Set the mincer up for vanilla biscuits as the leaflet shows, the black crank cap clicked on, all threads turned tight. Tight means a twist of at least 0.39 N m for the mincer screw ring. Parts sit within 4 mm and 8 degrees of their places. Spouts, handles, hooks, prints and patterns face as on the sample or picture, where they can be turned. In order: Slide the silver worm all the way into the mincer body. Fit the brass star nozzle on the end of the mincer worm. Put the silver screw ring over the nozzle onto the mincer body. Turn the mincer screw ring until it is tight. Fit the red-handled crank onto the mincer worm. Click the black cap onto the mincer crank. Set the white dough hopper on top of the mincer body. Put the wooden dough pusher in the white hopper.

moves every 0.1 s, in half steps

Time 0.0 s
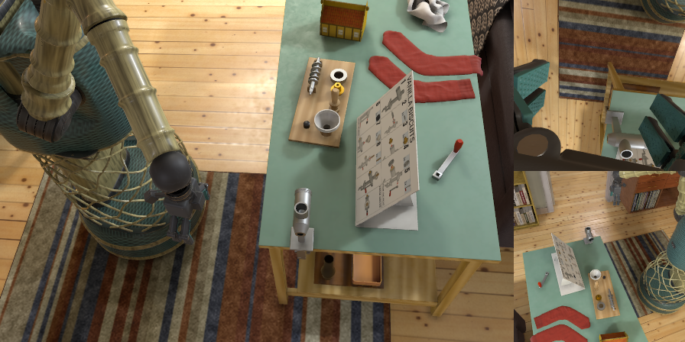C559 R440789390500600500528500596112e391675484

R500502500
Re489494494
Re475486483
hold
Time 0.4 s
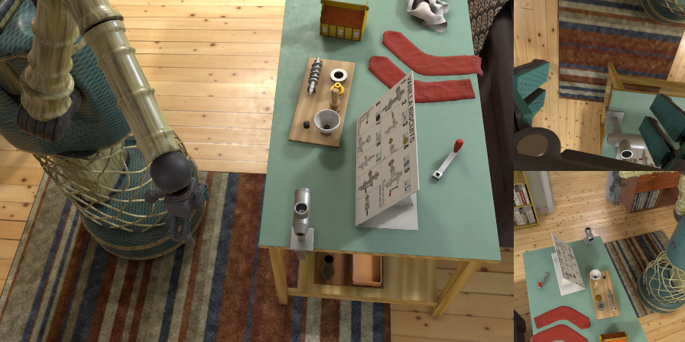C559 R440789390500600500528500596112e389674482

Re488492494
hold
hold
hold
B500500502
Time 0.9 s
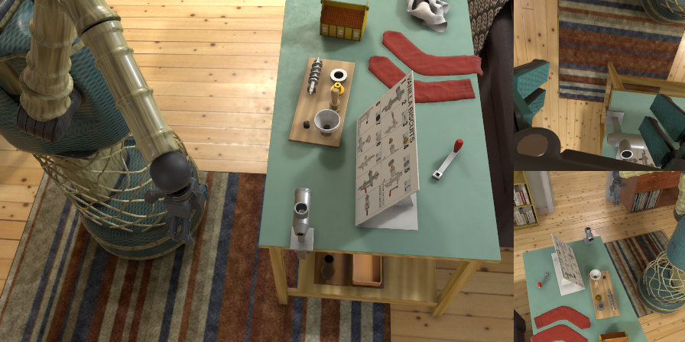C559 R440789390500600500528500596112e388673481

B500500510
B500500523
R503502504 B500500538
B500500551
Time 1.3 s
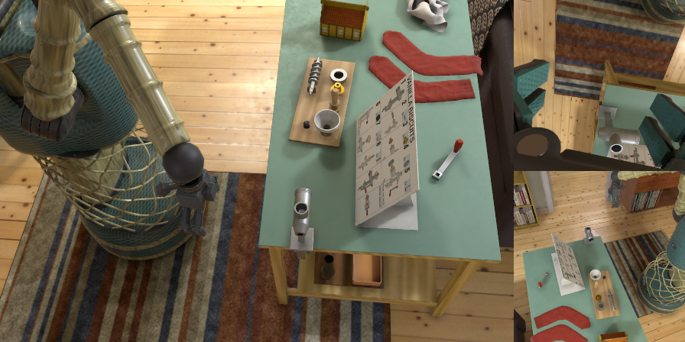C559 R449789397500600500521500598112e391673485

R503502504 B500500561
B500500568
R501500503 B500500572
B500500573
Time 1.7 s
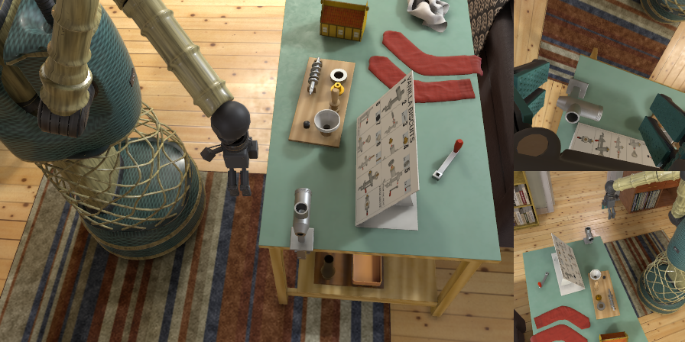C559 R471789420500600500504500600112e400673499

B500500571
B500500566
B500500558
B500500547
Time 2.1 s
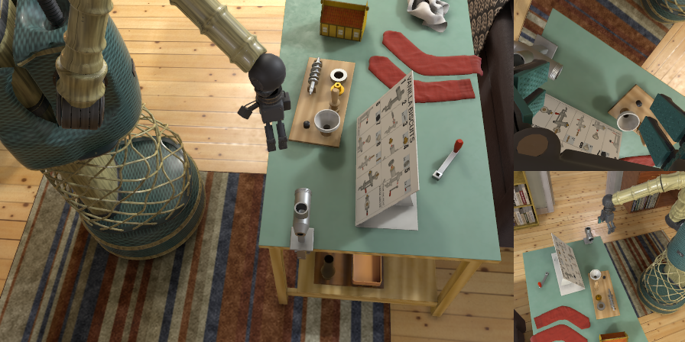C559 R491788452500600500484500599112e405673514

R499502497 B500500534
B500500519
R497502496
R497502496
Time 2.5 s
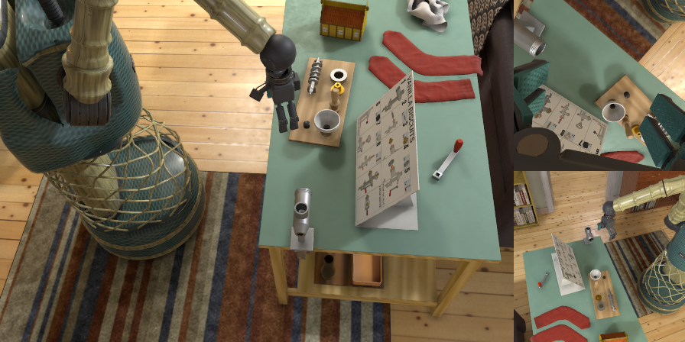C559 R498789467500600500475500597112e407673519

hold
hold
hold
R504510488501494503500
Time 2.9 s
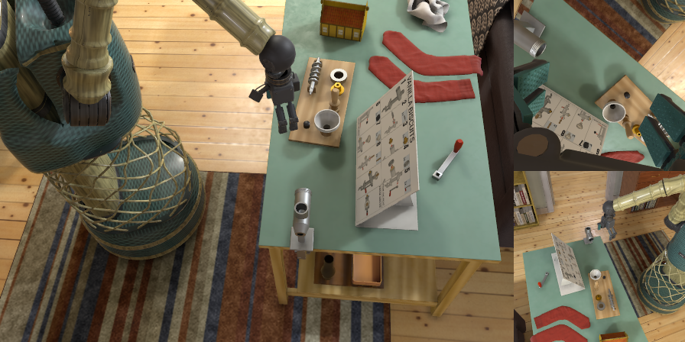C559 R498789466500600500475500597112e406673519

R509518473503486508500
R519532451503474515500
R525544434502464522500
R528550424503458524500e583530417
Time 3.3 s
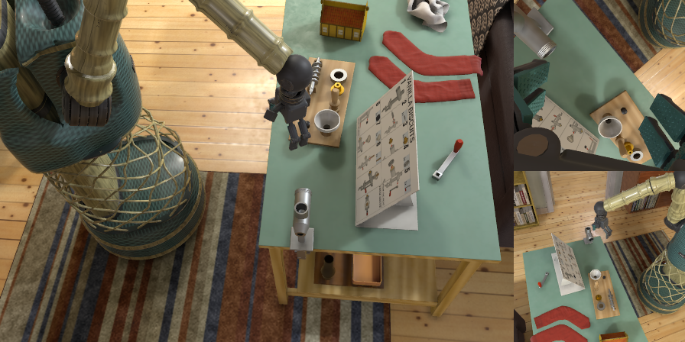C559 R502796455487599501455493589112e417675506

R530552421505456525500e585538418
R529552418505456525500e584544420
R529552418505456525500e580550424
R528552420503454524500e576554431
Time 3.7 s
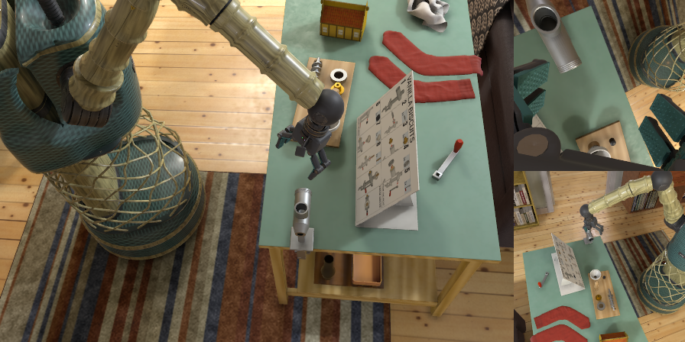C559 R508806437468595498431478569112e436685488

R530552421503454524500e571558437
R529550423503458524500e565560444
R526546428502462522500e557558455
R519534447502470514500e541544469
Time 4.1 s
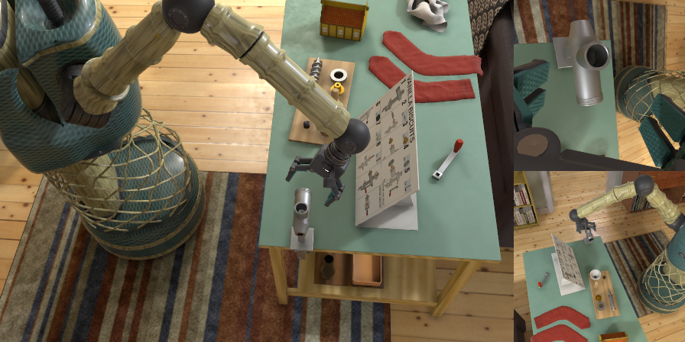C559 R514816422455589490419464547112e451698475

R512522468502480510500
R505510487500490504500
hold
hold
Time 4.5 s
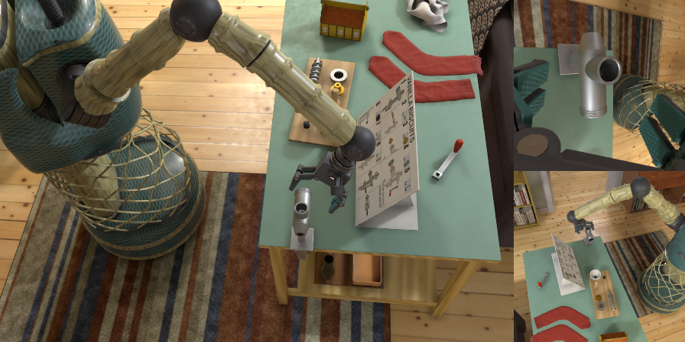C559 R515819417452587487417460539112e454703472

hold
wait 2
R501502503
hold
hold
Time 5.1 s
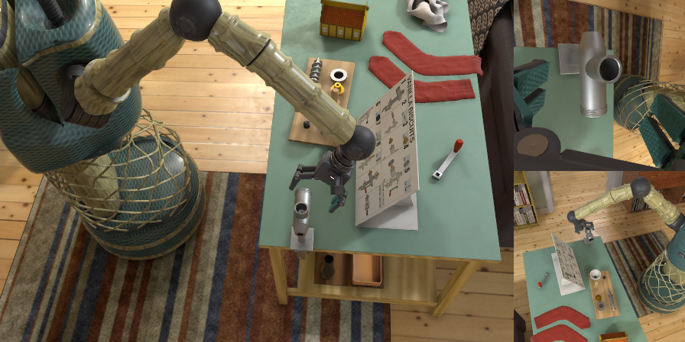C559 R516819418452587486417460539112e454703472

hold
R499504520501498498460
R502506544502498496460
R503508576502498492460
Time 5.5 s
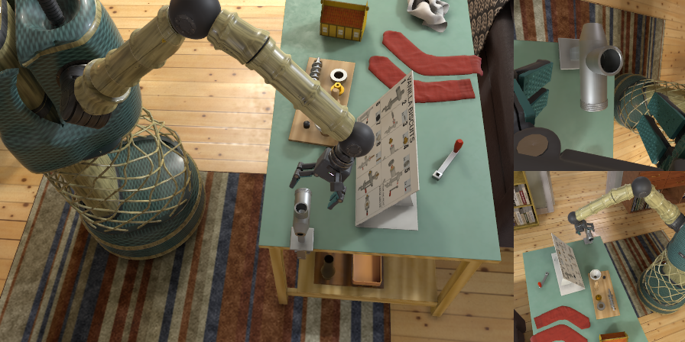C559 R516819422454588487416461538098e454702474

R506512602504498488460
R508514619505496487483e477474558
R509514626505496487500e477476562
R508516628505498487500e476478560
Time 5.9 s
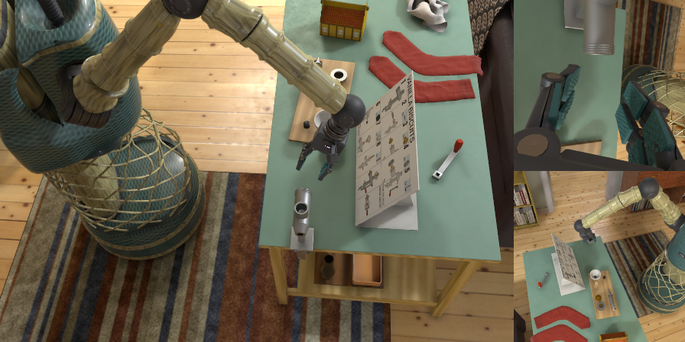C559 R517822446462592488412468535056e449697486

R508516628507498486500e476480555
R508516628507496486500e476482555
R509516626506496485500e477484553
R508516628506496485500e477488553
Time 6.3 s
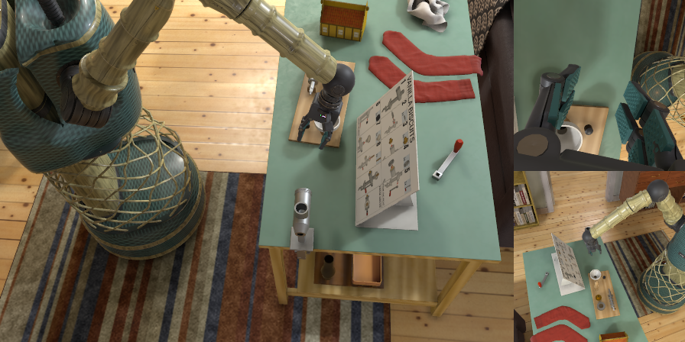C559 R519825474472596490408476531056e445694499

R508516628507496486500e479492554
R509514626507498486500
R511514627507498486500
R510516629506496488500
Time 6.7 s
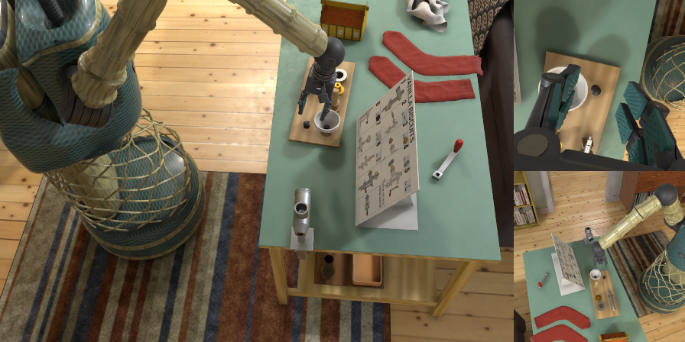C559 R521828501482598494405485528056e441693511

R508516628505496487500e480502560
R508516628506496485500e479504561
R508514628507496486500e480506557
R509514622507498486500e481508553
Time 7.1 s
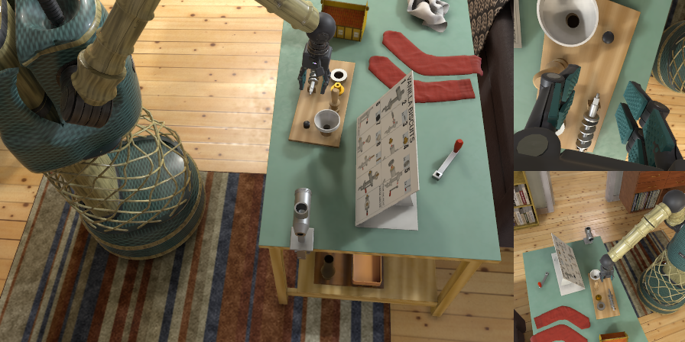C559 R522831529492600497403493525056e437695525

R510514611506498488500e483510550
R508510585505498491500e489506535
R505508556504498493500e497500510
R502506526e499496493
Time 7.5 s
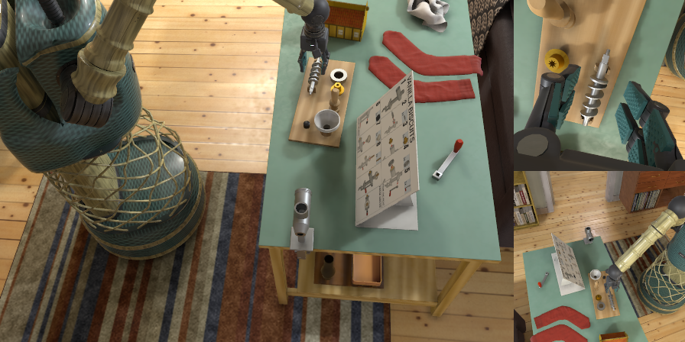C559 R524833547499600499403499524056e436697533

hold
hold
hold
hold
hold
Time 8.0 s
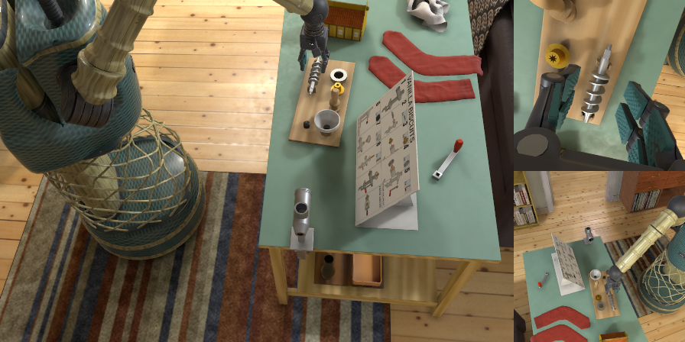C559 R524834549500600500403500524056e436697532

R499502497
hold
hold
hold
R501510507
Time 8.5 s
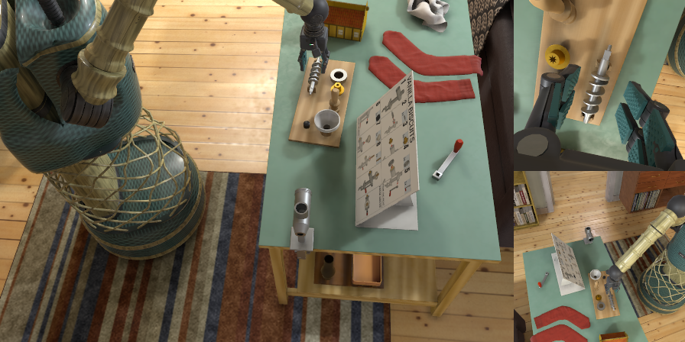C559 R524834549500600500403500524056e436697532

R504518518
R507532531
R509542543e525524504
R508548549e529530506
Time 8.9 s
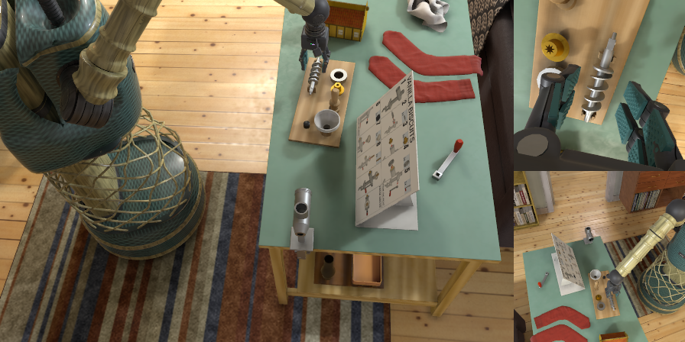C559 R525839555500600500403500524056e440701534

R509550548e525534517
R507548539e526532511
R505544530e527526496
R503540515e522520496
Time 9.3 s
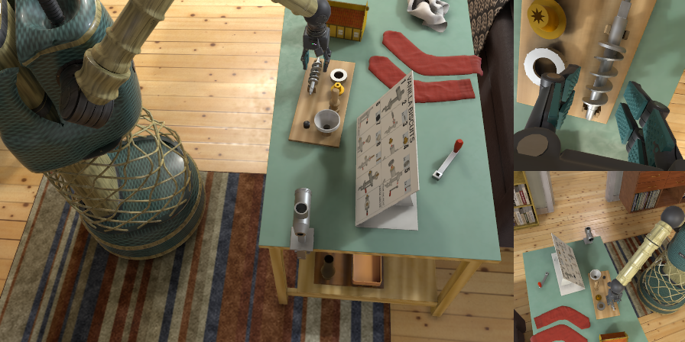C559 R527849563500600500403500524056e446708536

R501536507e515516501
R500532504
R499530502
R500524500
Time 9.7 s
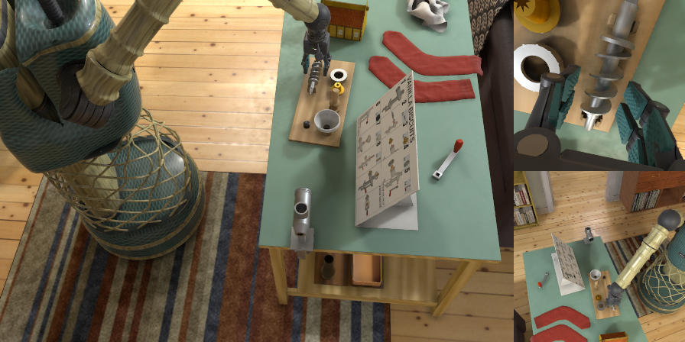C559 R527856564500600500403500524056e449712537

R500516500
hold
R500502500
R500502500500500500460
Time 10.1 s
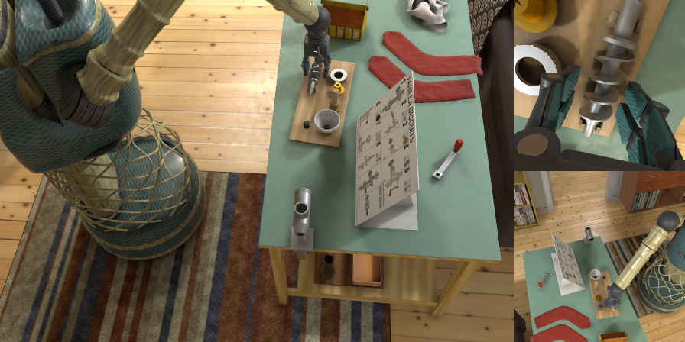C559 R527858564500600500403500524056e450713537

R500502500500500500460
R500502500500500500460
R500502500500500500465
hold
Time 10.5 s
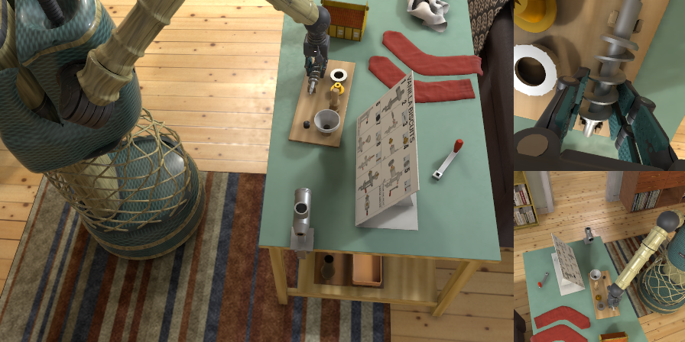C559 R527858565500600500403500524034e450714537

hold
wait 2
R500488500
R499470497
R498446486
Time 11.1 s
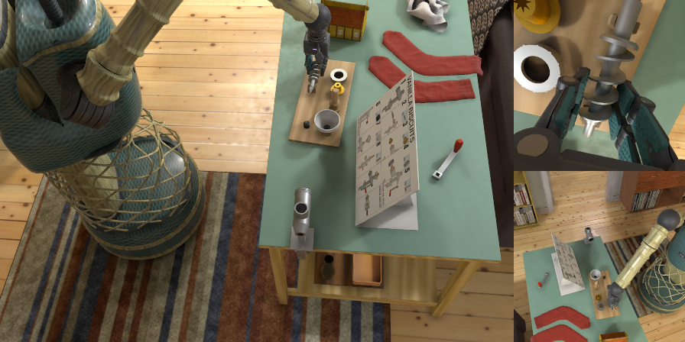C559 R527856564500600500403500524034e449712536

R495432470498500499500
R495436441499498497500
R492452410497498496500
R489470386497496496500e481452436
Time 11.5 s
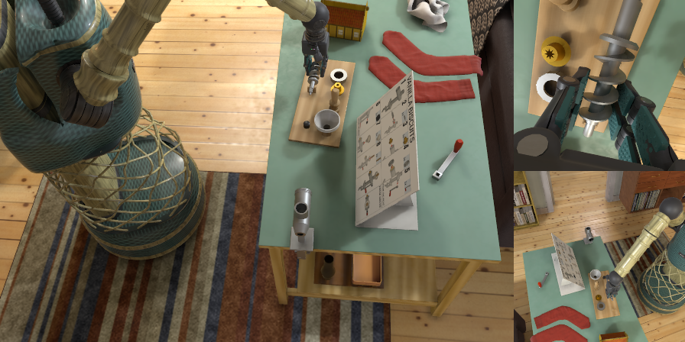C559 R526842549503600500403503522034e443701528

R487484376498496495500e486458432
R486488371498496495500e488462428
R483490372498496495500
R483492372497496496500
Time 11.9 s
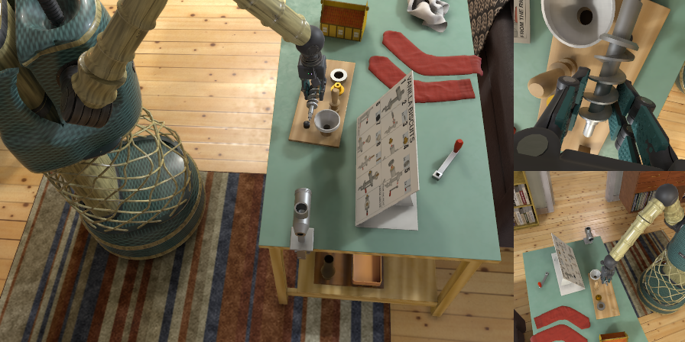C559 R523840525507600500402507519034e441693511

R483494372496496495500
R480496373497496494500
R479494374498496495500
R479494372497496496500e481480418
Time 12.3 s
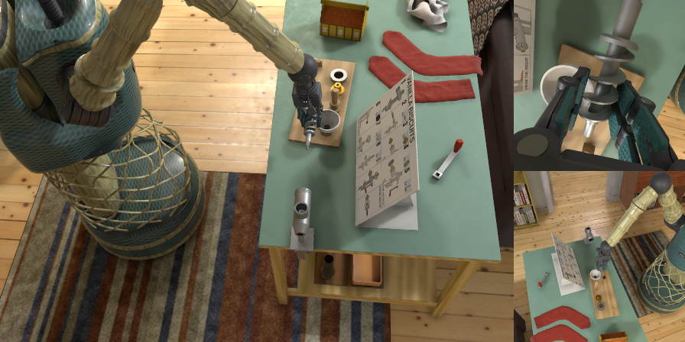C559 R519839497511599499402511516034e439688492

R479496372497494496500e480482422
R478498378498494495500
R480498391498496495500
R485500416497496496500
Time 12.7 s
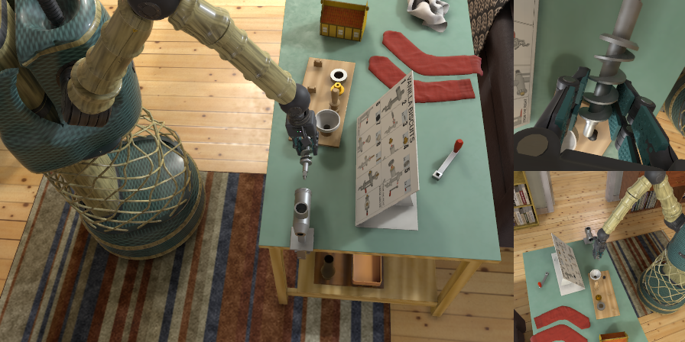C559 R515838471514599500402514512034e435685473

R490498445496498498500
R495498475
hold
hold
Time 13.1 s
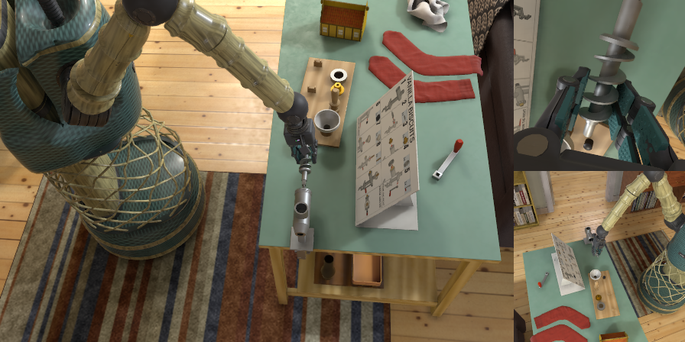C559 R513838464515599498402515511034e434685468

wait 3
R499498502
hold
hold
R499500502
hold
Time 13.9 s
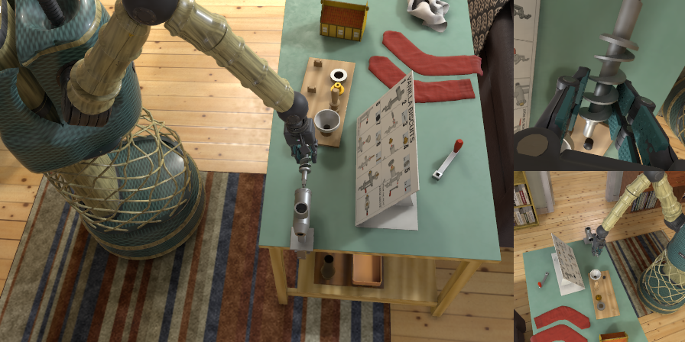C559 R513838464515599498402515511034e434684468

hold
R497500492
R498500483498498499500
R496500469
R493500456
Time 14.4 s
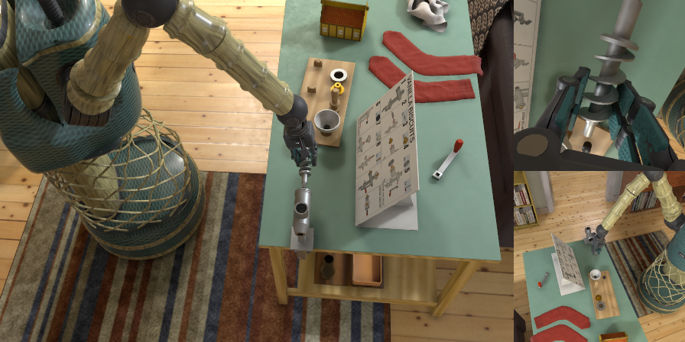C559 R513838460516599498402516510034e433685466

R493500449
R492500451
R494500463
R497500476
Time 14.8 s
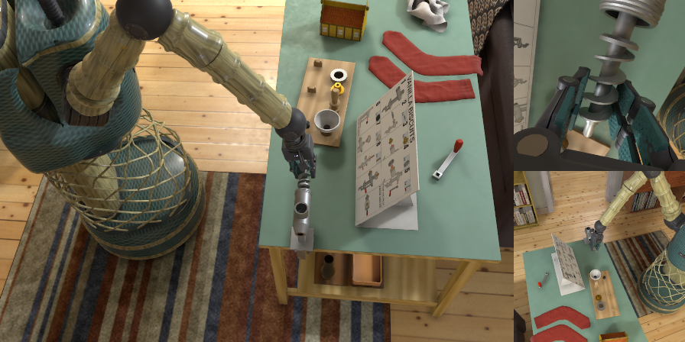C559 R512838451516599498402516510034e431685458

R499498488
hold
hold
R499500502
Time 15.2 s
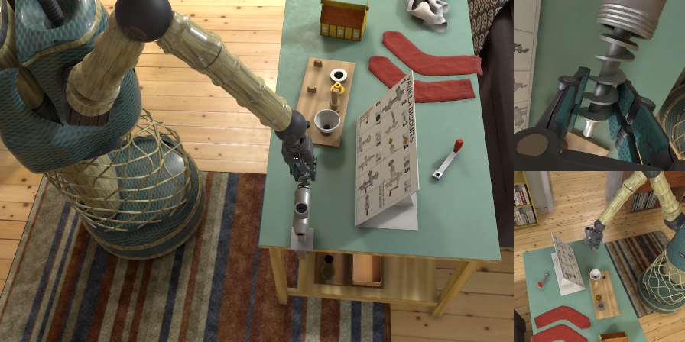C559 R512838449516599498402516510034e431685457

hold
R499500497
R498500495
R498500490
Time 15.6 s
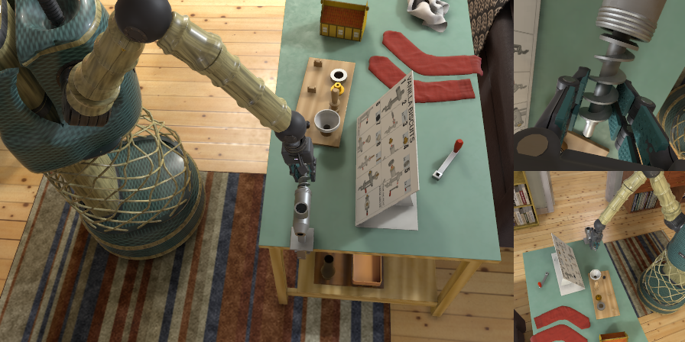C559 R512838448516599498402516510034e431685456

R497500489
R497498489
R498498490
R497500487
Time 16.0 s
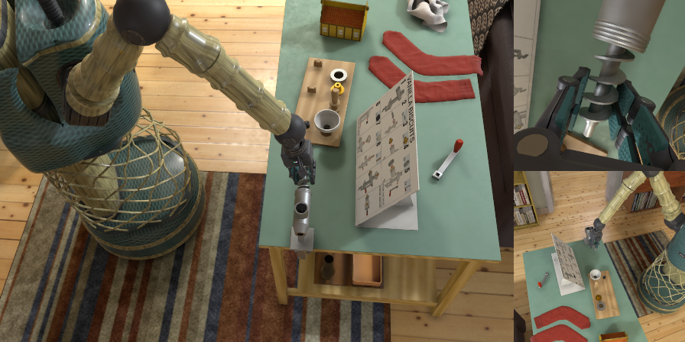C559 R511838446516599498402516510034e431685455

R497500487
R497500489
R498500490
R498500490
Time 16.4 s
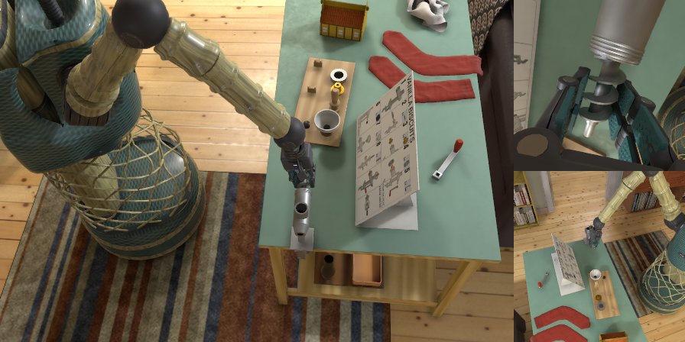C559 R511838443516599498402516510034e430685453

R499500488
R498500490
R498500490
R497500489
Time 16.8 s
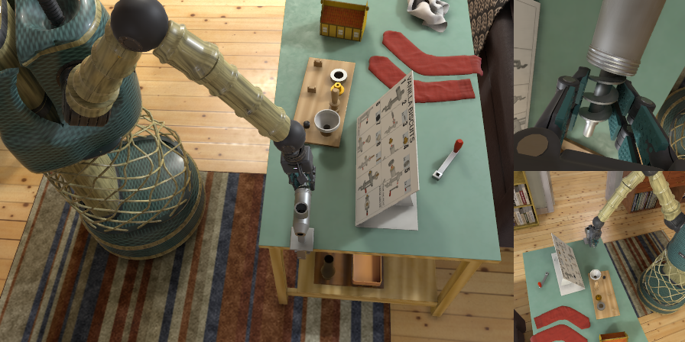C559 R511838441516599498402516510034e430686451

R497500489
R498500490
R498500490
hold
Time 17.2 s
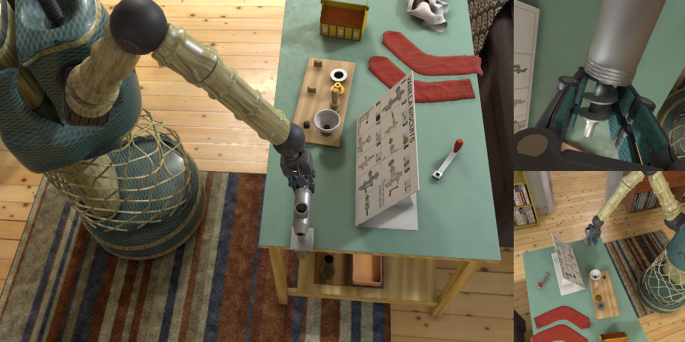C559 R511838438516599498402516510034e429686449

hold
hold
R499502502499500502519
hold
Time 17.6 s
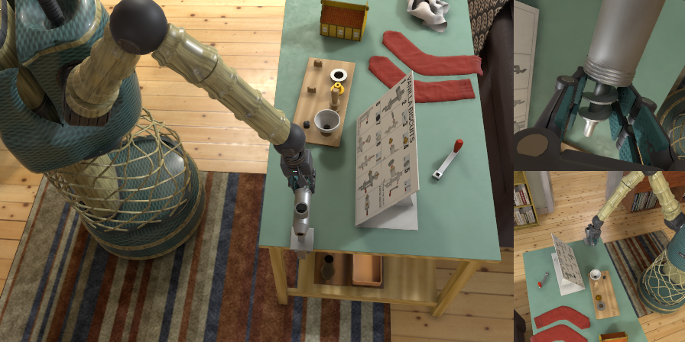C559 R510838438515599498402516510037e429686449

hold
hold
R499502506
R502504517
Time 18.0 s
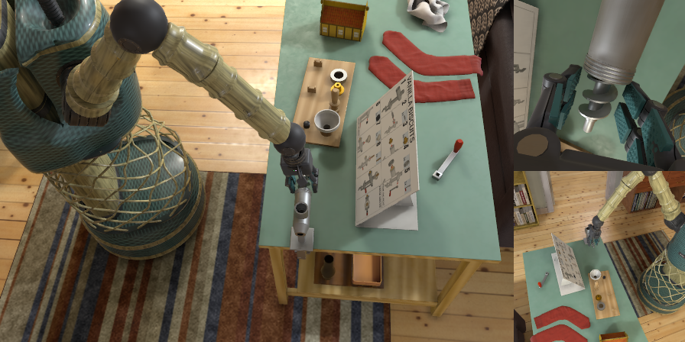C559 R510838439515599498402515510053e429686450

R505506534
R508508554e512494547
R508508567
R509508570
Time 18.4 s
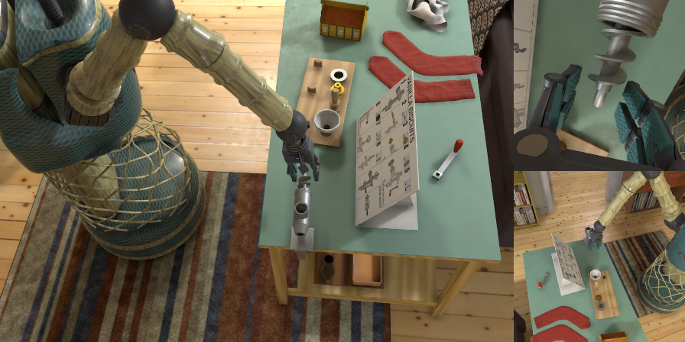C559 R512839449515599498402515510054e433686459

R507508560
R506506541501500498500
R503504524
R499502511
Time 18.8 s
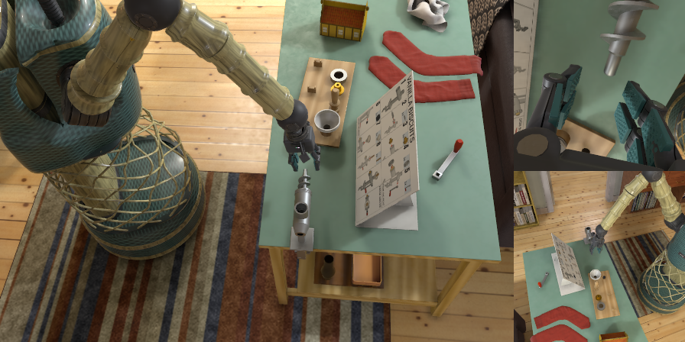C559 R513840459516599498402516510053e435686465

hold
R500502500
R500502500500502500460
R500502500500500500460
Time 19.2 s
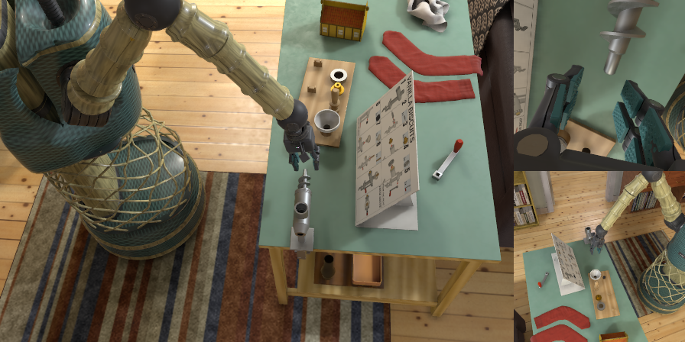C559 R513840459516599498402516510049e435686466

R500502500500500500460
R500502500500500500472
hold
hold
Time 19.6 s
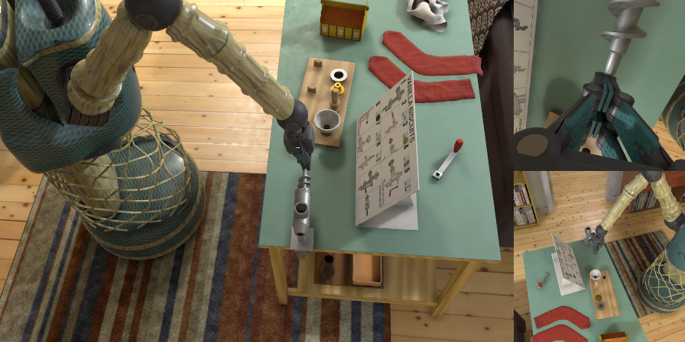C559 R513840459516599498402516510000e435686465

hold
hold
R499500497
R498500495
R499500493
